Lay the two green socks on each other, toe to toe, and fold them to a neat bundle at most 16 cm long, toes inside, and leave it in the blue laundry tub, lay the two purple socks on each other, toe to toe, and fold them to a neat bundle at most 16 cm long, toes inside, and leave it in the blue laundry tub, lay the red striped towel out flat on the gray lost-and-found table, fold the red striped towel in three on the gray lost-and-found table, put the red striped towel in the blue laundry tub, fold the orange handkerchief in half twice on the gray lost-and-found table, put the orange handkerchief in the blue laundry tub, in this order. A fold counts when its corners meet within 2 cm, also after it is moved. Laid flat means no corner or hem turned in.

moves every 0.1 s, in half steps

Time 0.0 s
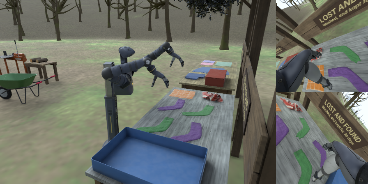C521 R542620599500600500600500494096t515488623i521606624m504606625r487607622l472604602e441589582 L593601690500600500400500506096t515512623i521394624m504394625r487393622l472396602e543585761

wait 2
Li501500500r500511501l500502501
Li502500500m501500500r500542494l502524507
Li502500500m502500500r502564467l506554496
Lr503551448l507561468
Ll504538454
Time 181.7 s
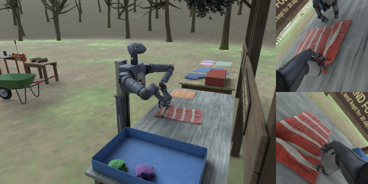C521 R557690639498600494592500460040t515519624i524574625m507575625r490540566l479539560e512629575 L571704690501600500455501589000t521450621i527437627m504458618r489457556l478458551e594626780

R584510525504486498500
R592512526504486498500
R593512524504486498500
R593510524503484497500
R593510524503484497500e536502533
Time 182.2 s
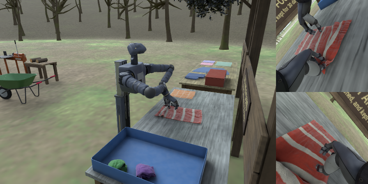C521 R579692645499600496596500471040t515519624i524574625m507575625r490540566l479539560e522629583 L571704690501600500455501589000t521450621i527437627m504458618r489457556l478458551e594626780

R592512526503486497500e536500534
R592512526503486497500e539500540
R591512524503486497500
R587512521503486497500
R566518517503488497500
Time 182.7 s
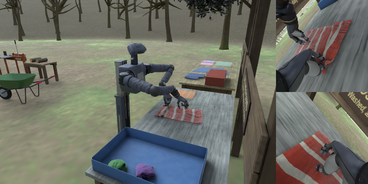C521 R606696653501600499599499486040t515519624i524574625m507575625r490540566l479539560e532630594 L571704690500600499455501589000t521450621i527437627m504458618r489457556l478458551e594626780

R541526511
R519534505502498499500
R505538502500498500500
R500532500
R500522500
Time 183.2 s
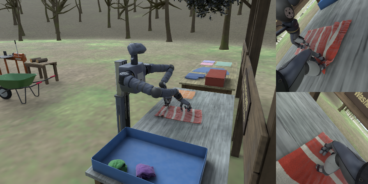C521 R612705654502600500599498490040t515519624i524574625m507575625r490540566l479539560e534636599 L571704690500600500455501589000t521450621i527437627m504458618r489457556l478458551e594626780

R507510495 L498502501
R514504492 L498500501
R519504490m500500501e504496505 L500496500
R522504486e504494505 L502494499
R523504484e505498507 L500494500
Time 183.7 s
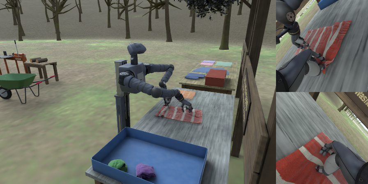C521 R616705652502600500599498490041t516517624i524574625m507573625r490540566l479539560e535635600 L571703690500600500455500589000t521450621i527437627m504458618r489457556l478458551e594626780

R523504484t499503501i500501501e506500508 L500492500
R522504486 L502492499
R519504488t499504500m500502500 L502494499t500474484
R510506493i500501500 L502496499
R505506496m499502500
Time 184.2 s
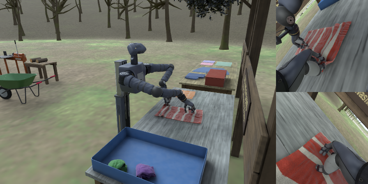C521 R621705650502600500599498489040t515519625i524574626m507574625r490540566l479539560e536635602 L571701690500600500455500589000t521450621i527437627m505458618r489457556l478458551e594625780

hold
Rt499503500
Ri501501500
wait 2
Rt500502499m501500500 L501502497
hold
Rt500501499
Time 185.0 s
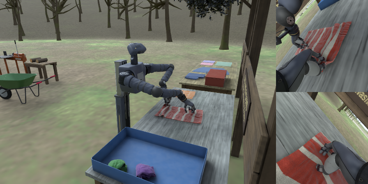C521 R621705650502600500599498489039t515520624i524575626m506575625r490540566l479539560e536635602 L571701690500600500455500589000t520450621i527437627m505459618r489457556l478458551e594625780

Ri499500500
hold
R505504496500502500500
R513504490500504500500 L502504499
R524504485500504500500t501500501 L502506499
R530504483500506500500 L500508500t502476485
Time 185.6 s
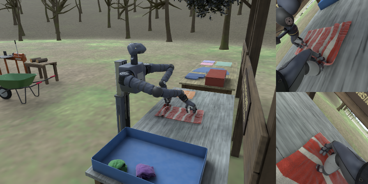C521 R625705647502600500599498487040t515519624i523574625m507574625r490540566l479539560e537636603 L571702690500600500455500589000t516446619i528438626m505459618r489457556l478458551e594625780

R532504482500508500500 L500508500
R532506482500506500500 L500508500
R529506481500506500500 L500508500
R526506485500506500500m500501501 L500508500m501502499
R521506487t500503500 Li492523491
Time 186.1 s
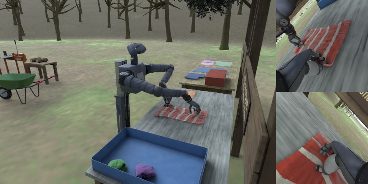C521 R632705644502600500598498481041t515518625i523574625m507574625r490540566l479539560e539636608 L571704690500600500455500589000t515444619i528439626m505458618r489457556l478458551e594626780

R510506493500502500500 L502502499
Rt500503499 Lm500502499
Rt500503499i501501499 Lt505478486i493524490m500502500
Rm499501500
hold
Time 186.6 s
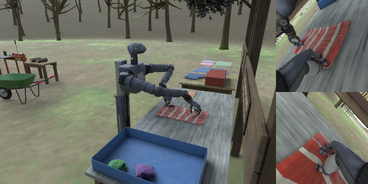C521 R633705643502600500598498481039t515520624i524574625m506574626r490540566l479539560e540637609 L571704690500600500455500589000t514438616i529448624m504459618r489457556l478458551e594626780

Lt506485491i491514494
Rt499502500i500500501 Lt506488492i493511495m501503498
Lt504494497
Rm500501500 Lt504497498i498507496
Rt500501500m501501500
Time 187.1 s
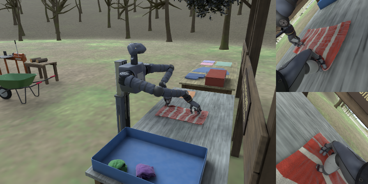C521 R633705643502600500598498481039t515520624i524575625m506574625r490540566l479539560e540637609 L571704690500600500455500589000t515429611i523456621m505460617r489457556l478458551e594626780

Li497506497
Li497504499
Ri499500500 Li498504498m500501500
Li498507496
Rt500500501 Li498507496m500502499
